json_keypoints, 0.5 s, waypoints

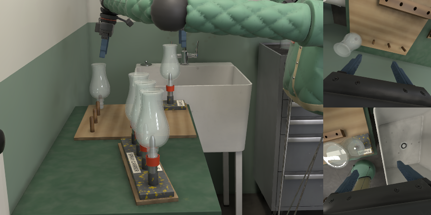R 525 -439 281, 0 0 -100, 0 -100 0, 110. L 857 -225 276, 19 0 -98, 1 100 0, 84. Base. Camera 706 1569 553, -4 -96 -27, -100 5 -1
{"right": {"points": [525.4, -439.0, 401.4, 524.9, -373.7, 281.5, 525.2, -503.7, 281.2]}, "left": {"points": [833.4, -225.6, 394.0, 857.0, -173.2, 276.5, 856.1, -277.5, 276.1]}, "base": [0.0, 0.0, 0.000]}

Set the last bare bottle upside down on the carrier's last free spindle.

{"right": {"points": [525.3, -439.5, 401.4, 524.9, -374.0, 281.6, 525.1, -504.0, 281.1]}, "left": {"points": [864.7, -357.7, 338.4, 896.5, -305.9, 222.6, 895.4, -410.2, 222.6]}}
